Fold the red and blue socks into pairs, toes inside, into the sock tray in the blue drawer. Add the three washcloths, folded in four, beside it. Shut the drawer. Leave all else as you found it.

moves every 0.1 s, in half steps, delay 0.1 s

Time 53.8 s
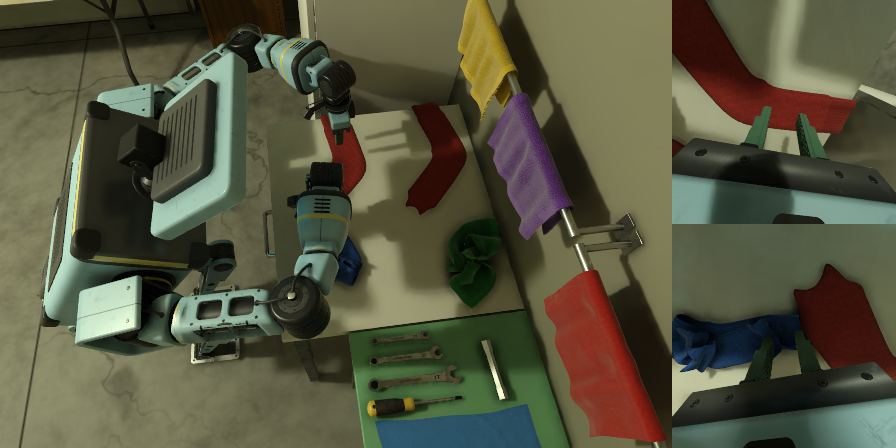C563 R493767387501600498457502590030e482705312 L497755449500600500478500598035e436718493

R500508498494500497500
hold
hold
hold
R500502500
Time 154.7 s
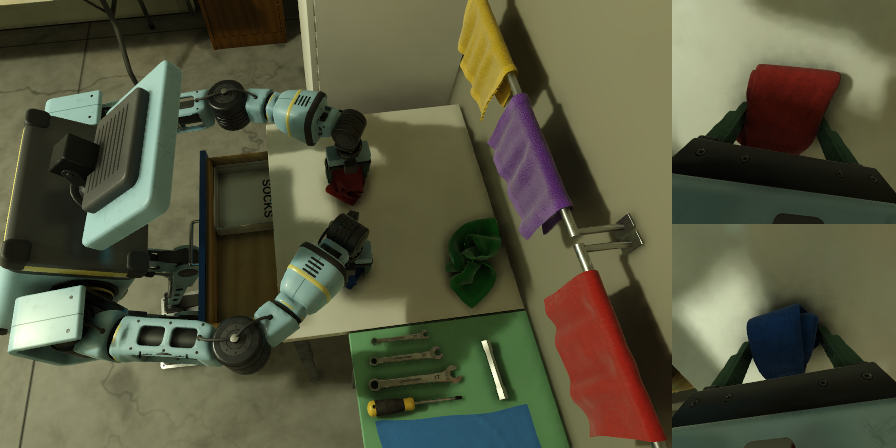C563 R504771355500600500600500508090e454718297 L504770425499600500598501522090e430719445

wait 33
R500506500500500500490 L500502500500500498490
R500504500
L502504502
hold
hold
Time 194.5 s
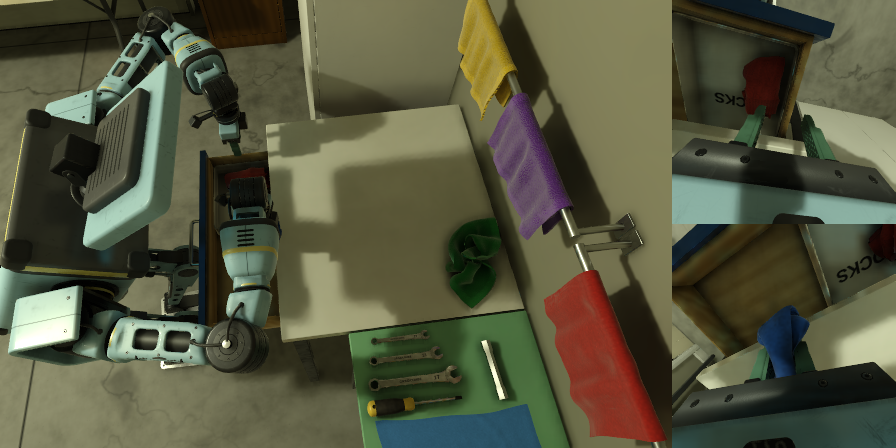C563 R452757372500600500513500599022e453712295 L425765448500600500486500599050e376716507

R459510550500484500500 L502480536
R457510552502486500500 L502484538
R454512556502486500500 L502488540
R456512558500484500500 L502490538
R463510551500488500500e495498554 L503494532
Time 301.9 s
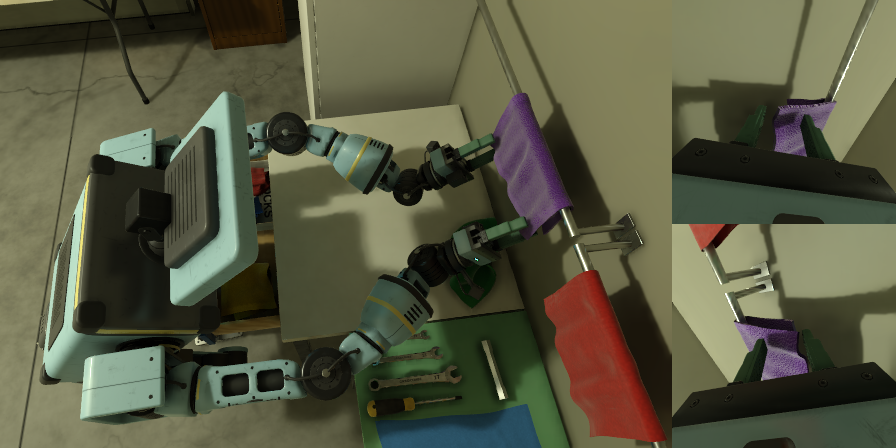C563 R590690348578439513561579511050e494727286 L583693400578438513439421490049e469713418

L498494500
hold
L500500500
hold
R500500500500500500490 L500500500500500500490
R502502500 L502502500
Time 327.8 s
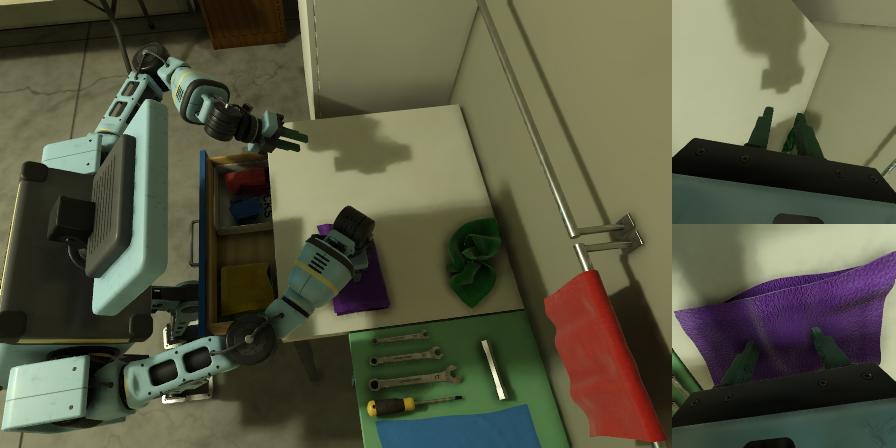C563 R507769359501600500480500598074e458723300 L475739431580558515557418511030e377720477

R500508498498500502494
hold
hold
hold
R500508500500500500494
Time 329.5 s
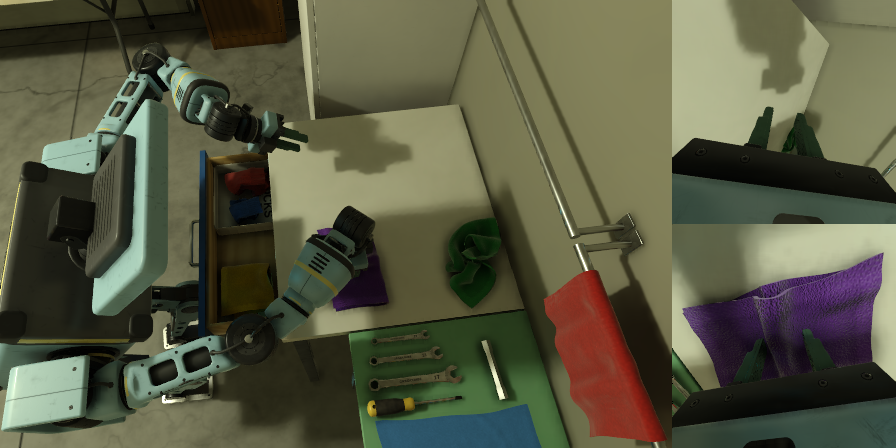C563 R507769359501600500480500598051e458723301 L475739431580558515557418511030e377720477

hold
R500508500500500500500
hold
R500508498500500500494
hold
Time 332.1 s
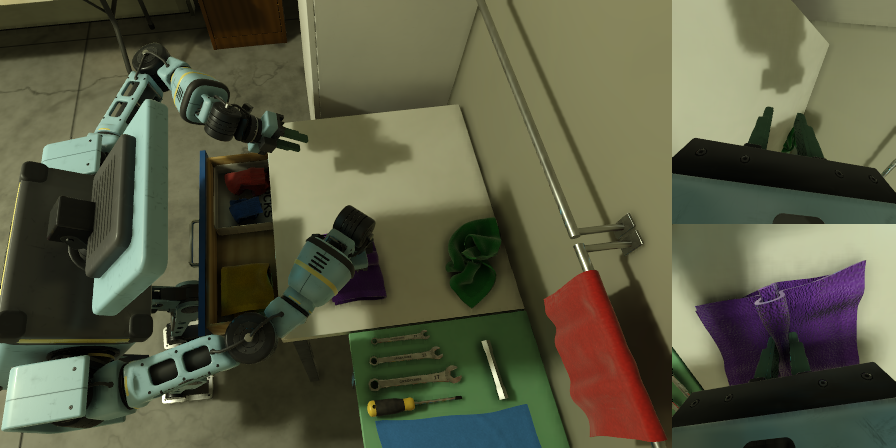C563 R507769359500600500480500598015e457723301 L475739431580558515557418511030e377720477

R500508500500500500500
R500508500500500500492
R500508500500500500492
R500508498500500502493
R500508498500500502493
R500508498500500500494
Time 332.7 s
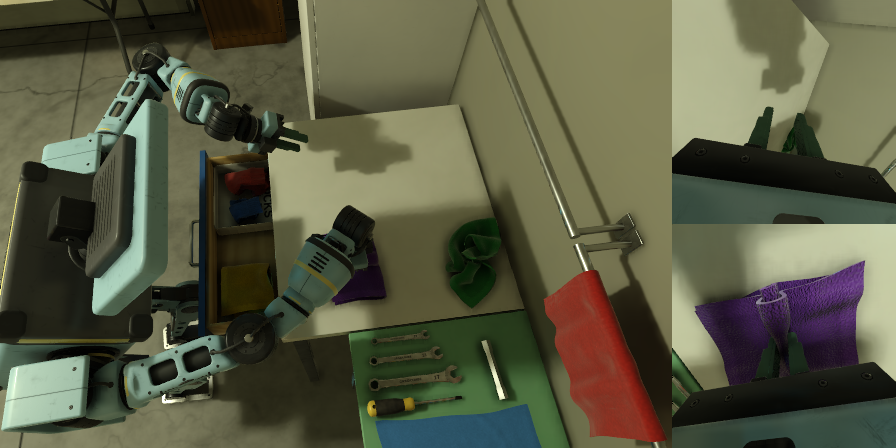C563 R507769359500600500480500598013e457723301 L475739431580558515557418511030e377720477

hold
hold
hold
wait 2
R500498498
R500494498
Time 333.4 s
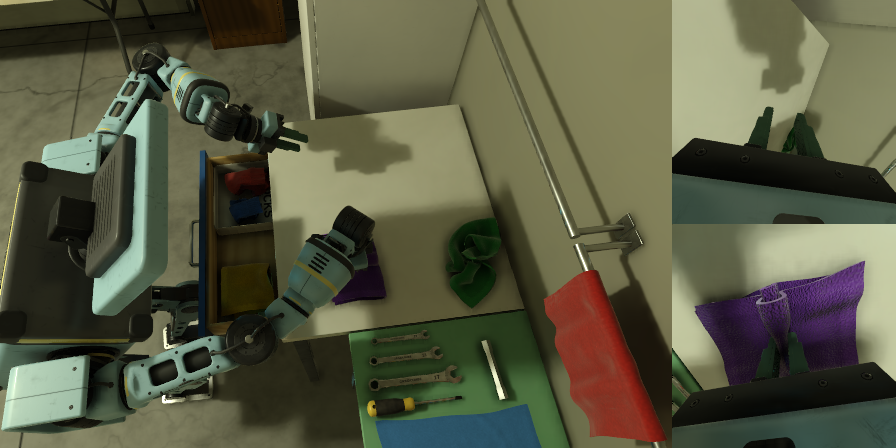C563 R507769359501600500480500598013e458723301 L475739431580558515557418511030e377720477

R500486498
R500476500500500502500
R500470500
R498468500
R498468500498502500500
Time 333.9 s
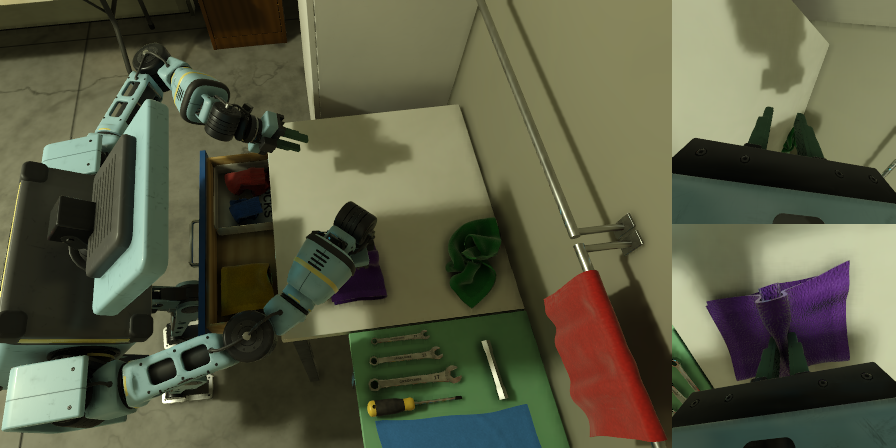C563 R507764359500600500480500598012e457721302 L475739431580558515557418511030e377720477

R498466500
R496464499
R494466501
R491464503500502502500
R489462504
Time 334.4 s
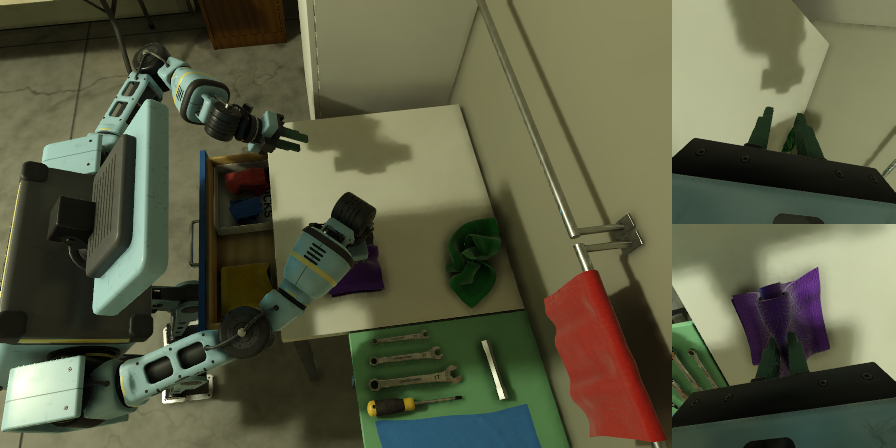C563 R506755359500600499480501598013e456716303 L475739431580558515557418511030e377720477

R485462503500502500500
R483462505
R487468504
R489478504
hold
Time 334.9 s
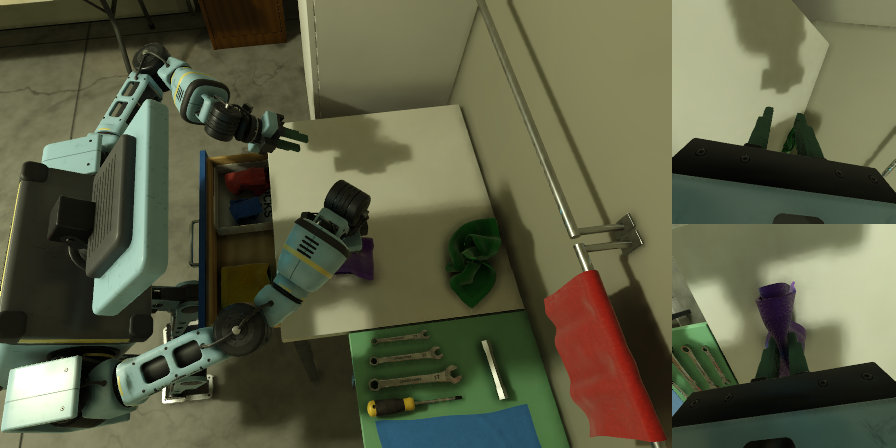C563 R503745360499600499482501598013e455711303 L475739431580558515557418511030e377720477

R498496502
R500500500500502500500
hold
hold
hold
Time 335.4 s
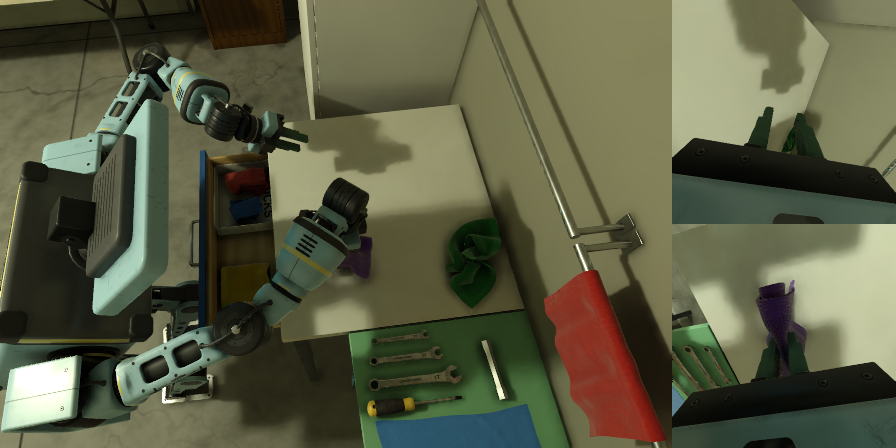C563 R502744360499600499482501598013e455710303 L475739431580558515557418511030e377720477

hold
hold
hold
hold
hold
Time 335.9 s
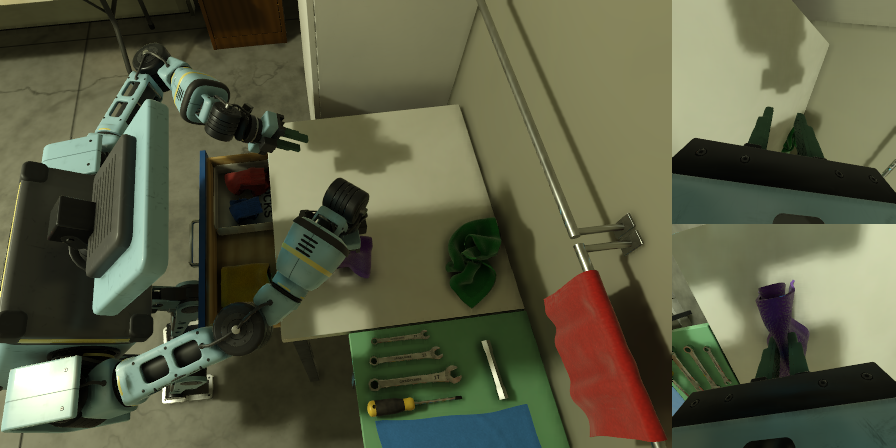C563 R502744360499600499482501598013e455710303 L475739431580558515557418511030e377720477

hold
hold
hold
hold
hold
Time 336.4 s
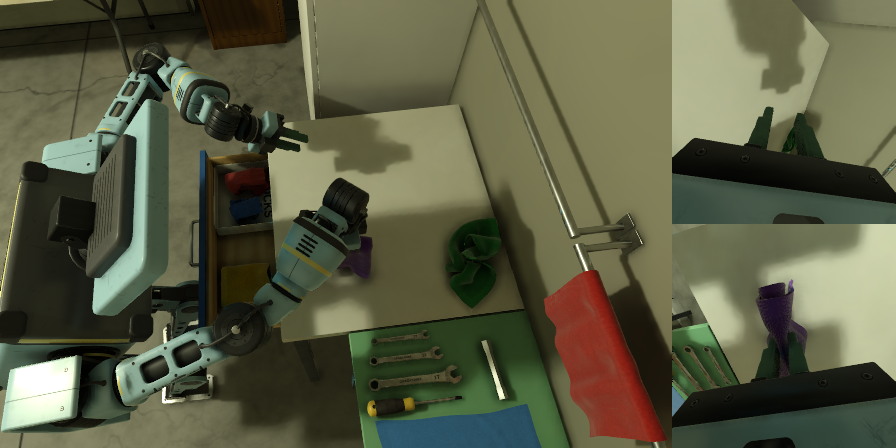C563 R502745360499600499482501598013e455710303 L475739431580558515557418511030e377720477

hold
R487498504
R472496509
R456494516e506498481
R445494521500502500500e505498483
R441494522e503492482
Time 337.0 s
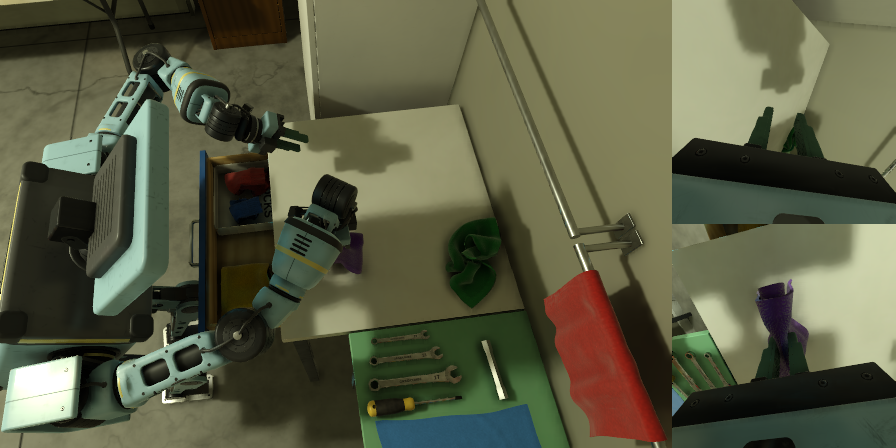C563 R495744363500600499482501598013e456711301 L475739431580558515557418511030e377720477

R439496521502502500500e503488482
R440498519e503482486
R440496519e499484492
R440500519500502502500e500494500
R441500522500502500500e497496504
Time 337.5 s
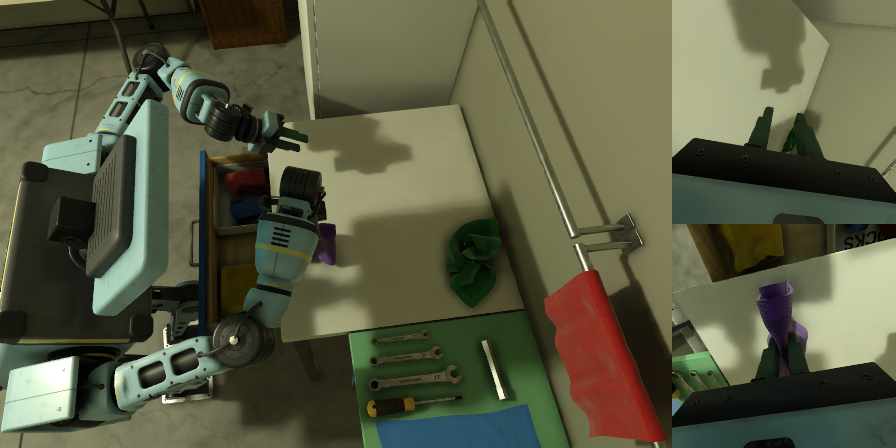C563 R479743368500600500484500599013e457707297 L475739431580558515557418511030e377720477

R439500521500502500500
R439500521502502500500
R435500523504502501500
R431502524506500501500
R427506523506500501500
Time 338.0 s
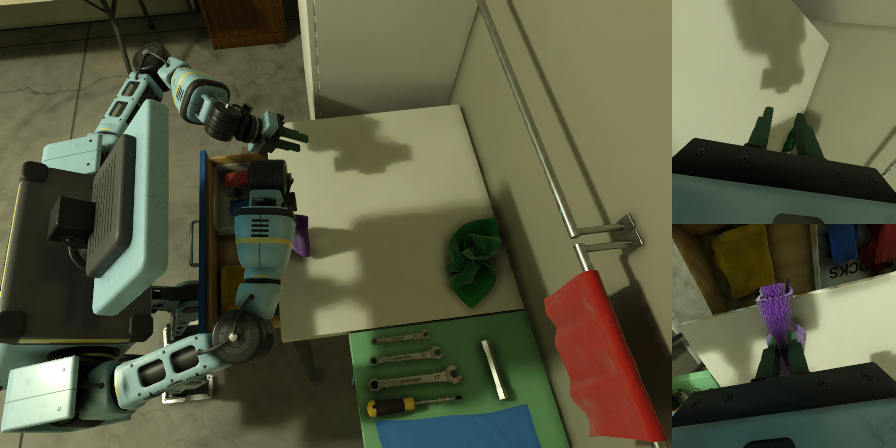C563 R462743374500600502485498599013e456707299 L475739431580558515557418511030e377720477

R422510524506500503500e496500509
R422510524506500503500e495504517
R426512525506500501500e495508517
R433516522506500501500e495510517
R440514519506500501500e496508513
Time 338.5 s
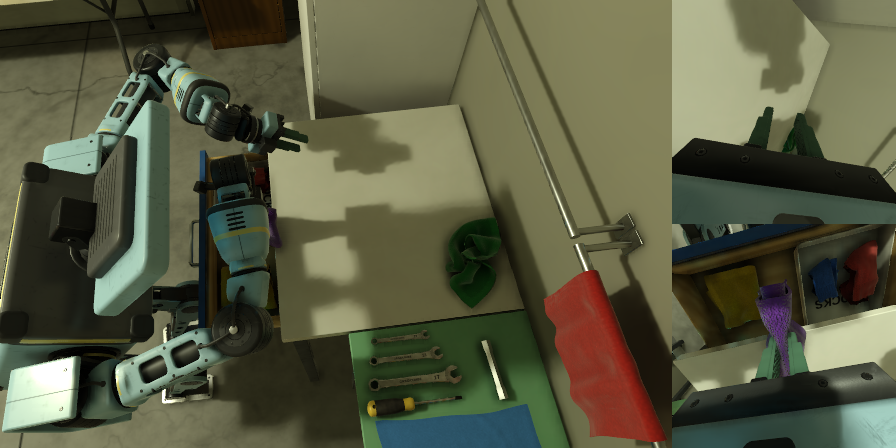C563 R442746381499600507485493599012e455709302 L475739431580558515557418511030e377720477

R450516515506500501495e496506513
R463520514506500501495
R478520510508500501495
R489524504508500503500
R495528503508500501500
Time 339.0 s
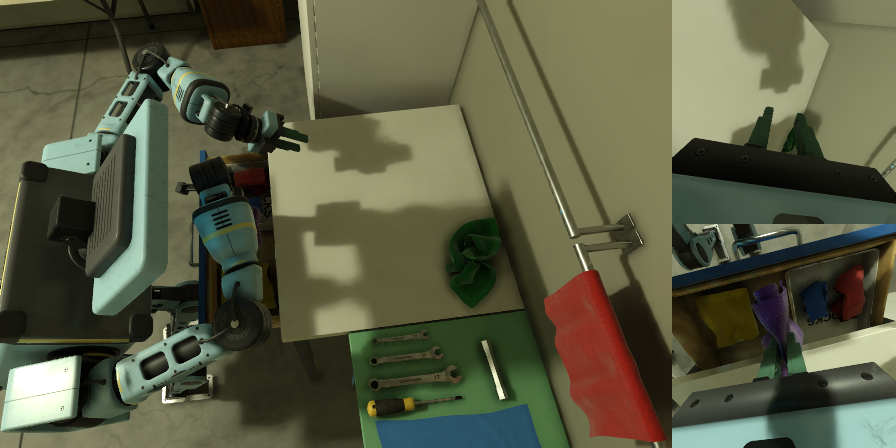C563 R432751384498599513485487598009e455711305 L475739431580558515557418511030e377720477

R497536504508500501500
R497542504510500502500
R497546504510500502500e508544489
R500550502510500502500e508548487
R497552504510500502500
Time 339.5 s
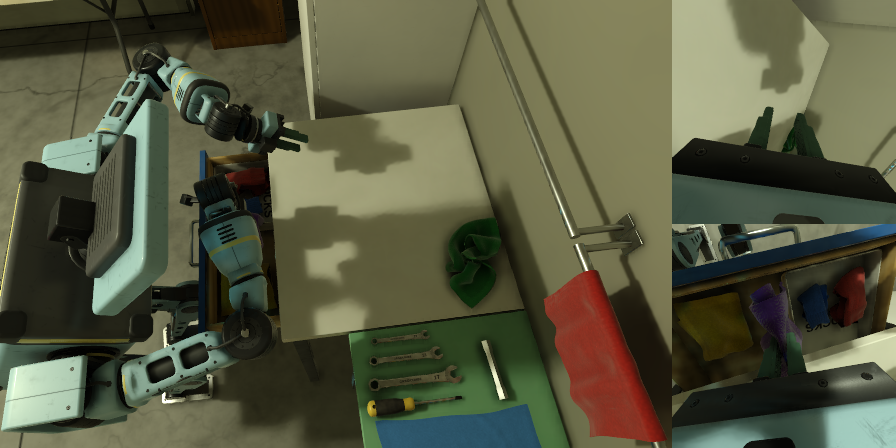C563 R431762385497598520485480597009e457720302 L475739431580558515557418511030e377720477

R500542502
R500530502504500501500
R500516500504500501500
hold
hold
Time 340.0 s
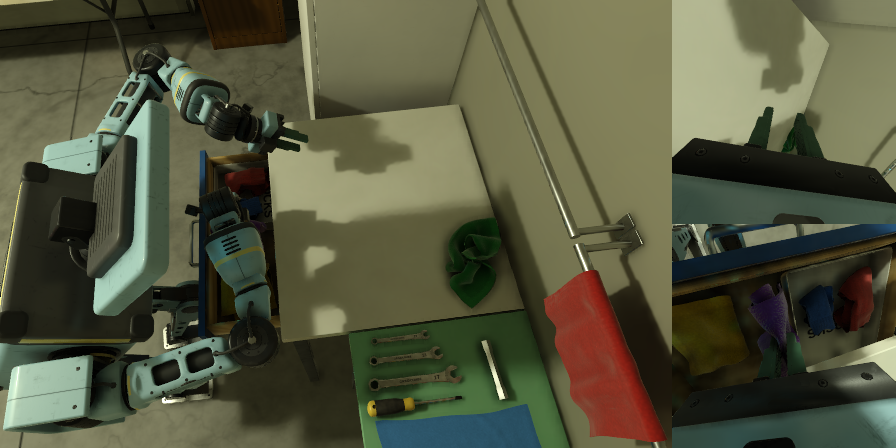C563 R431770386496597524485476596009e458727300 L475739431580558515557418511030e377720477

hold
hold
hold
hold
hold
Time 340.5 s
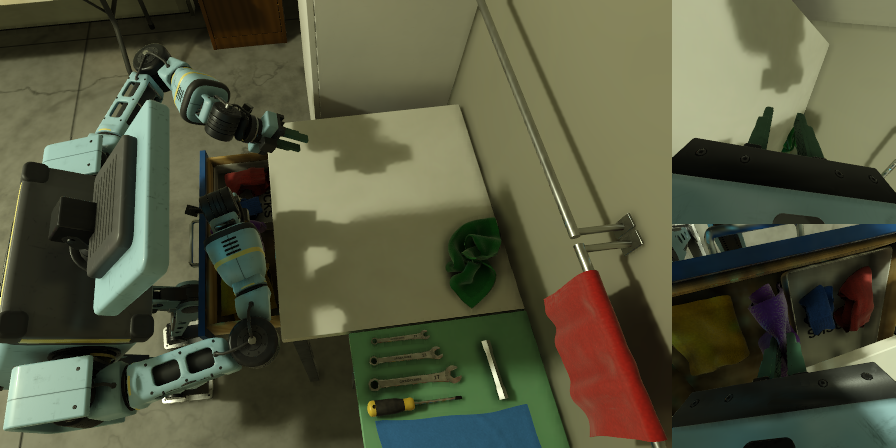C563 R431770385496597524485476596009e458727300 L475739431580558515557418511030e377720477

hold
hold
hold
hold
hold
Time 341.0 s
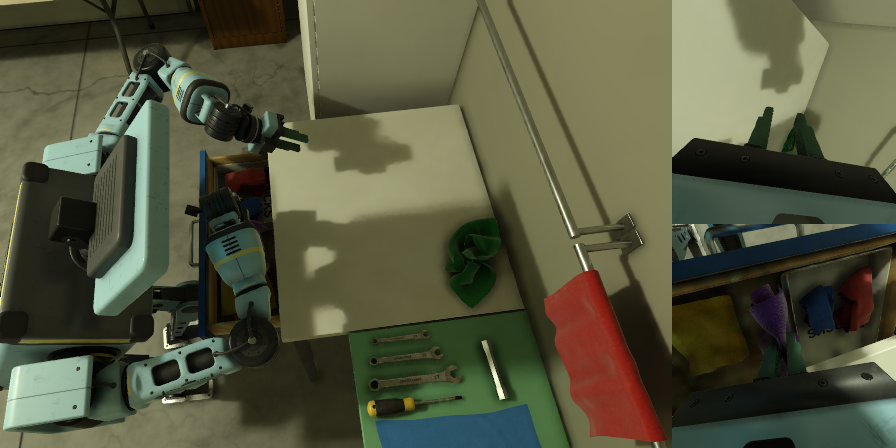C563 R431770386496597524485476596009e458727300 L475739431580558515557418511030e377720477

hold
hold
R500510502504500501500
R500520502508500501500
R500530500512502502500
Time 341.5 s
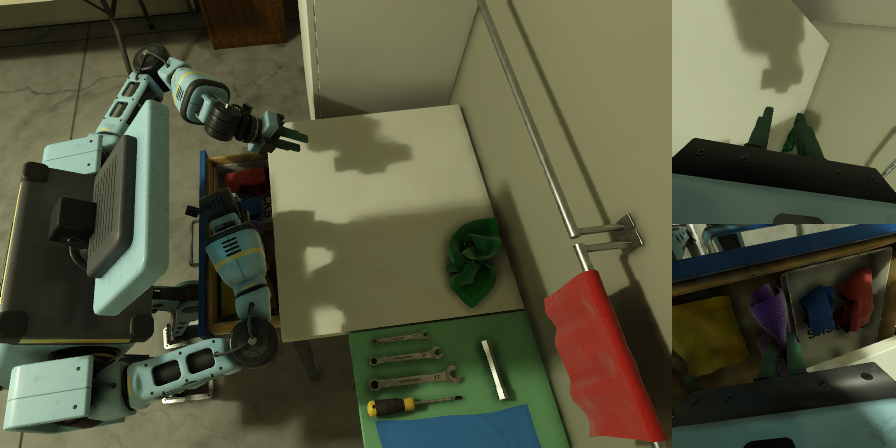C563 R431772386496597525485474596009e458728300 L475739431580558515557418511030e377720477

R500534500516502503500
R500534498518500503500
R501530496518500503500
R502524490516500501500
R503518484514500501500
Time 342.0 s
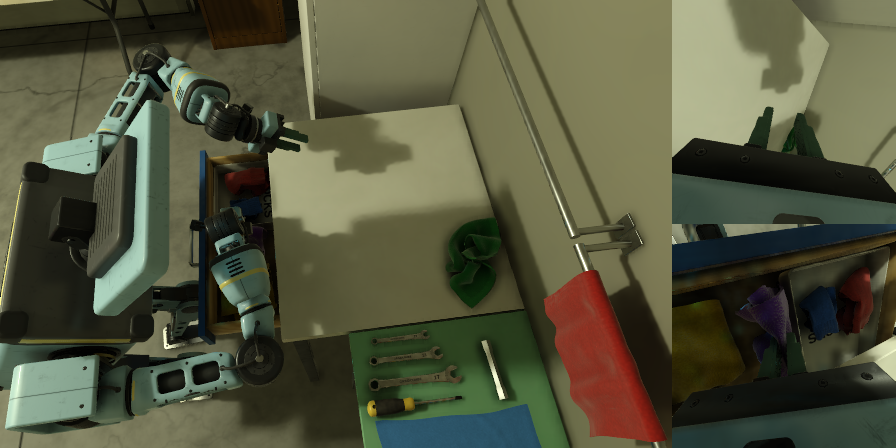C563 R431780385494592538487461591009e459737292 L475739431580558515557418511030e377720477

R504514478514500503500
R505514474514500503500
R507514475514500503500e501516451
R506514477512500502500e498516453
R504514476512500502500
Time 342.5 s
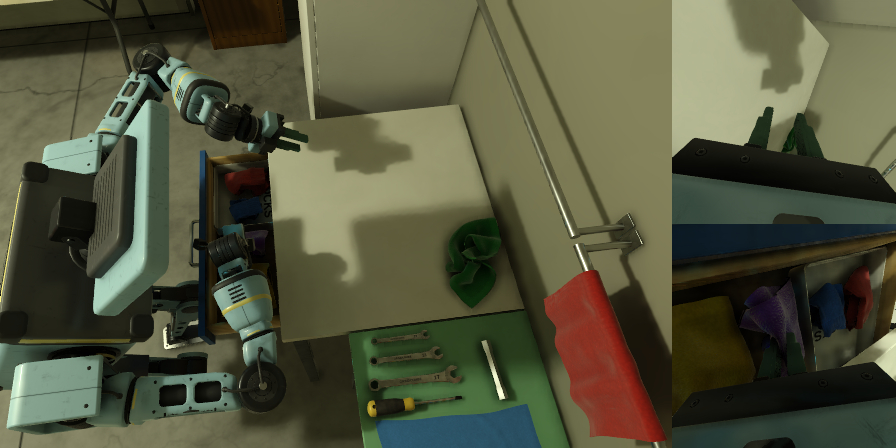C563 R433784379493587549487451586009e460743280 L475739431580558515557418511030e377720477

R504516476512500502500
R504516476512500502500
R504516478512500502500
R506516479512500502500
R506516481512500502500
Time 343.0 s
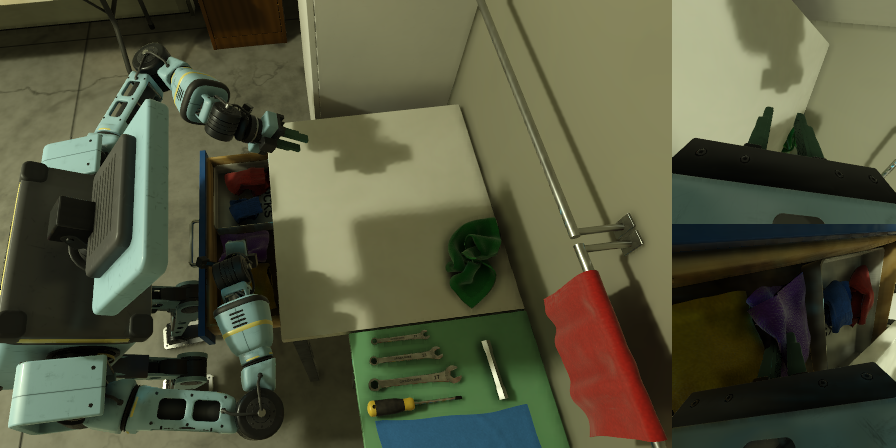C563 R434788373492582557488442581009e459749268 L475739431580558515557418511030e377720477

R504514480512500502500
R504514480510500502500
R503514482508500501500
R503514484508500501500
R504512487
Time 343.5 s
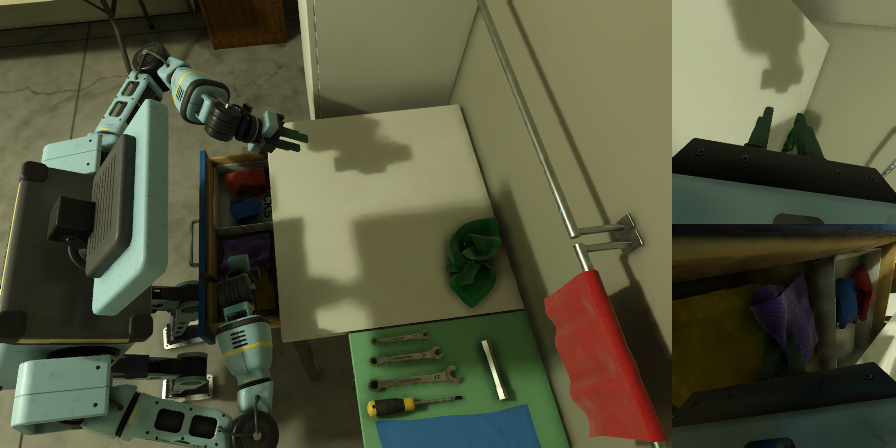C563 R435792368491577564489436576009e456754258 L475739431580558515557418511030e377720477

R504508491506500501500
R501504496
hold
hold
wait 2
R500498498500500500511
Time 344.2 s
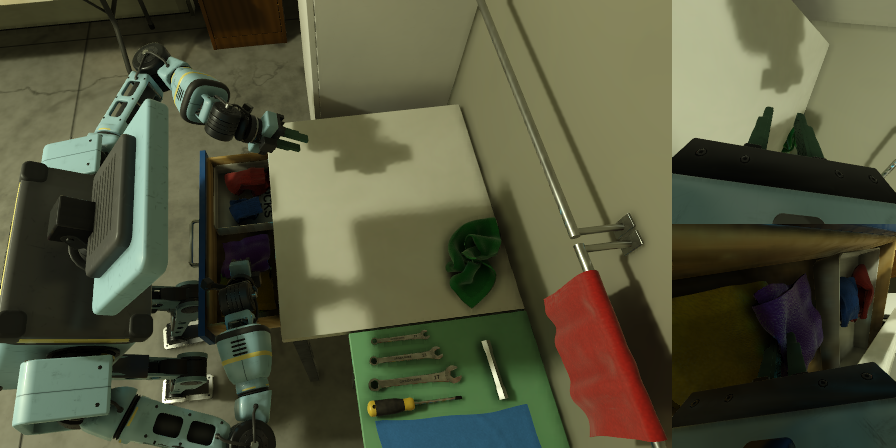C563 R435794366490575566489433574009e454756254 L475739431580558515557418511030e377720477

R501496496500500500517
R503496494
R501496494
hold
R500498498
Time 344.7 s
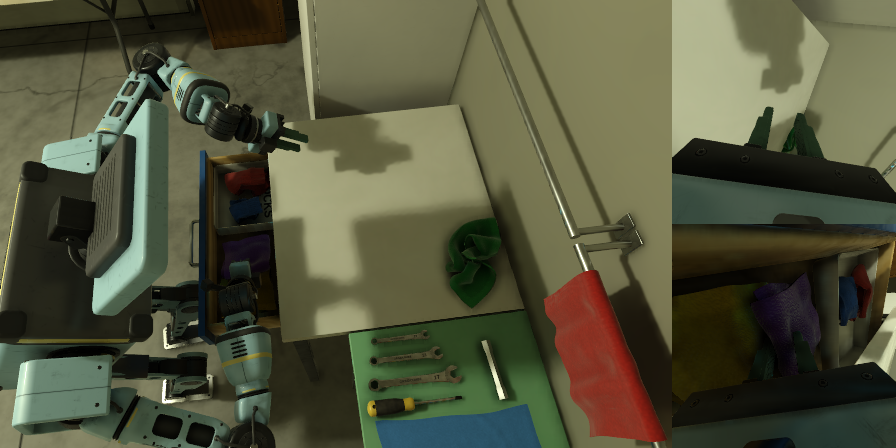C563 R436793365490575566489433574026e454756253 L475739431580558515557418511030e377720477

R501496492
R503494486e501488484
R504490478
R505486474
R505480472
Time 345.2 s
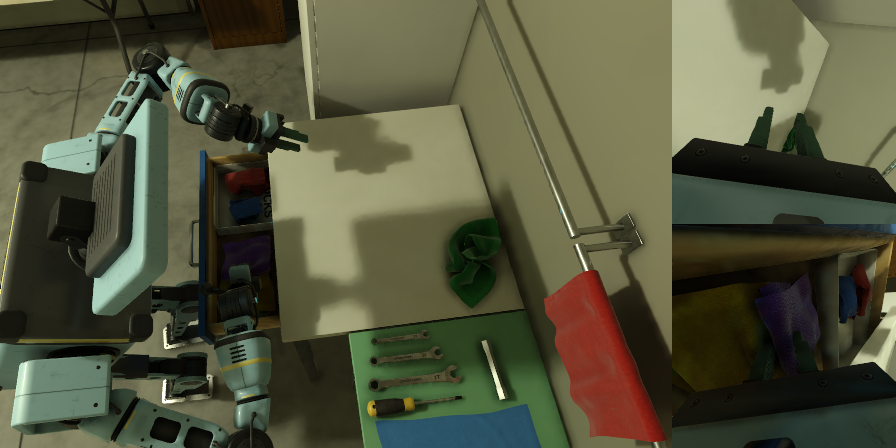C563 R436791362490575566489433574026e454754250 L475739431580558515557418511030e377720477

R507472471
R505462470
R505452470
R505444472
R506438477e504456478
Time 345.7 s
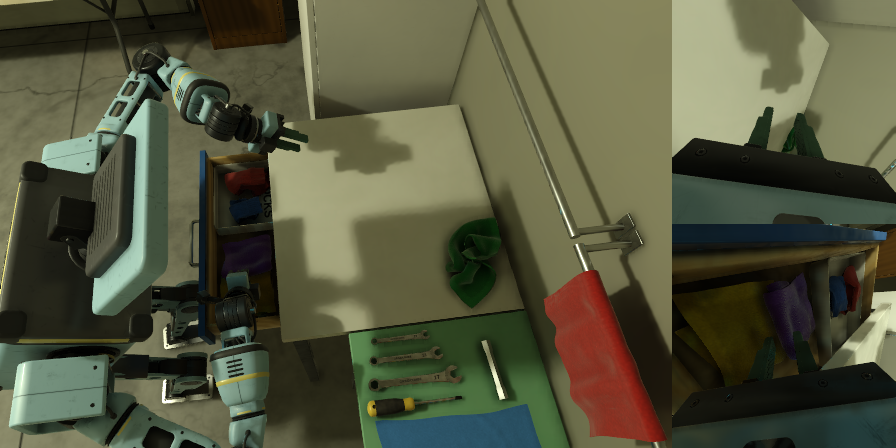C563 R438781353490574566489433574026e453748242 L475739431580558515557418511030e377720477

R503440482e505456485
R503446486
R501466492
hold
hold
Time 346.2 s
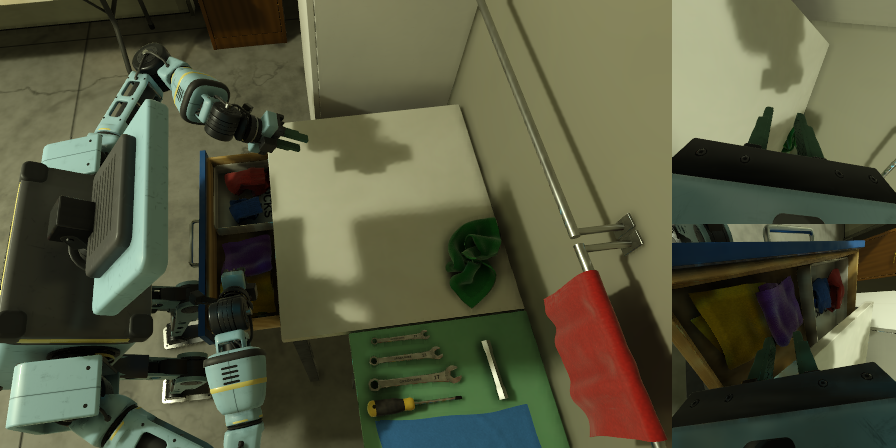C563 R438768350490574566489433574026e454738238 L475739431580558515557418511030e377720477

hold
R510490492496498497504 L517496485500508498500
R520478479493496493500 L536494468500518498500
R533466465490492488500 L558490450500526500500
R540458457486490485500 L572488438502534500500
R545454455487490483500 L577486433502538500500
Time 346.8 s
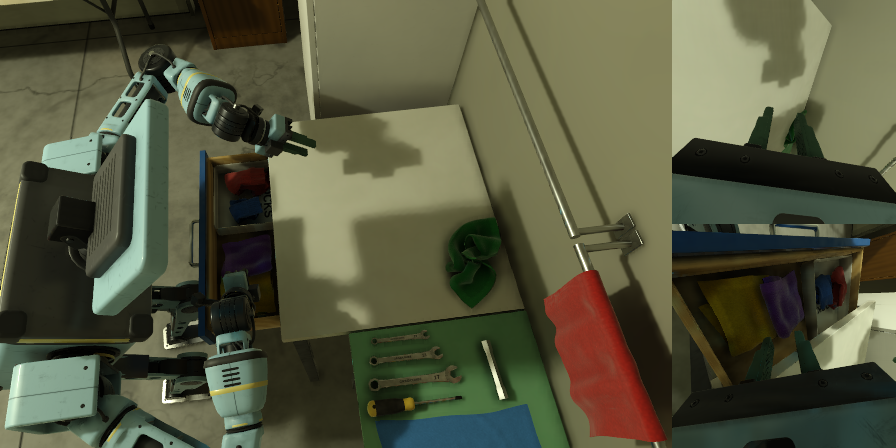C563 R442764346492578562483437576030e453734235 L482738425582557506557418504030e383720475

R547454456485490483500 L573488434500538500500
R545460455485488483500 L567488435498538500500e556492472
R544466457485488483503 L560490438500538500500e550492472
R544474459487490483500 L549492442502536498500e546492472
R543480463487490483500 L538496446506532499500
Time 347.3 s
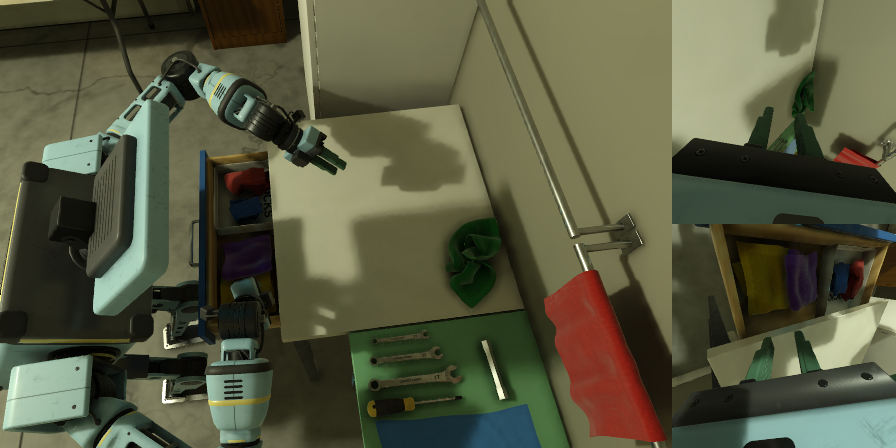C563 R454753334499586551466452581030e451724231 L501735408578558478555418484030e399718468

R545486465490494486500 L531500453516524499500
R545490467494496487500 L528502458529518497500
R543492467498496487500 L526502460535514496500
R543492467498496487500e484490477 L525502462535512498500
R543492467496496487500e486490479 L525504464535510498500
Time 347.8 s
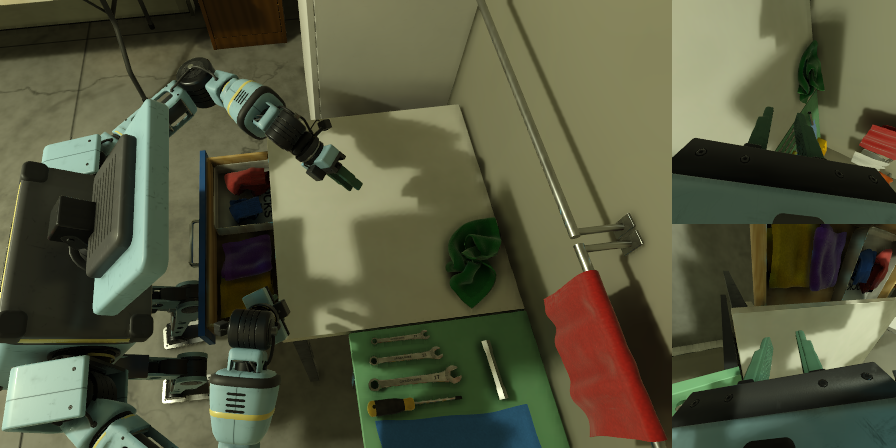C563 R466749324507589545456462581033e449721226 L510734395573562472548424457030e411715459

R542490469496498487500 L523502464535510496500
R540494471498498487500 L523504464535510496500
R542492469498496487500 L523500464535512496500
R542494469498496487500 L521504465535512498500
R542494471496496487500 L520504467535512498500
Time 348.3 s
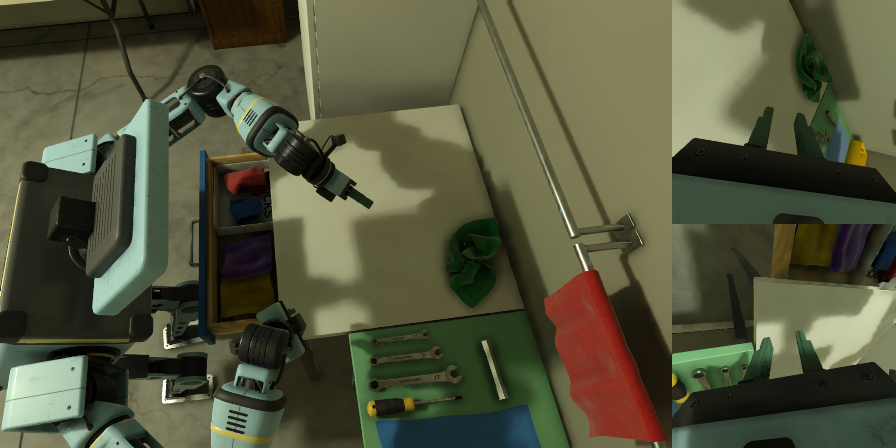C563 R477747316516589543449470581033e445720221 L516735385573567486541441430030e422709446

R542494471496498489500 L520504467535512498500
R542494473496498489500 L520504469535512496500e523476449
R542494473498496487500 L518504471535510496500
R540494473498496487500 L516504470535512496500
R540496473498496487500 L516504470535512498500
